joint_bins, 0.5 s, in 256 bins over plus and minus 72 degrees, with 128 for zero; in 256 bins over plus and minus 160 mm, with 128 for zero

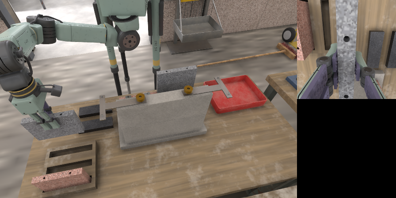R joints 64 109 -76 84 -71 106 -80, 730 -169 240, -1 1 -100, -96 -27 1, 20. Torso joints 598. Base. Camera 1032 190 711, -66 -8 -75, -8 100 -4

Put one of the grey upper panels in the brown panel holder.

114 121 117 112 118 121 122 1 128 128 128 128
